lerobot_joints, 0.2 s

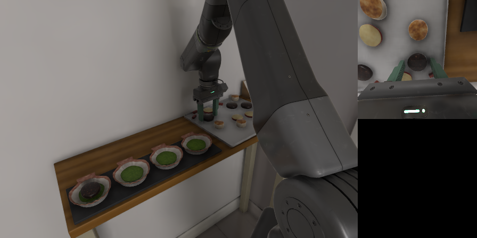R joints 37 52 71 0 57 -16, 488 -401 21, 0 0 -100, 34 94 0, 61. Torso joints 482. Base. Camera 104 265 443, 54 -68 -49, -80 -60 -6
{"j1.pos": 36.6, "j2.pos": 52.1, "j3.pos": 71.4, "j4.pos": -0.2, "j5.pos": 56.5, "j6.pos": -16.4, "grip.pos": 55, "t1.pos": 482.0, "forward.pos": 0.0, "left.pos": 0.0, "turn_left.pos": 0.0}

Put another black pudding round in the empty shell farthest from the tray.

{"j1.pos": 36.7, "j2.pos": 52.3, "j3.pos": 71.1, "j4.pos": -0.2, "j5.pos": 56.8, "j6.pos": -16.5, "grip.pos": 37, "t1.pos": 482.0, "forward.pos": 0.0, "left.pos": 0.0, "turn_left.pos": 0.0}
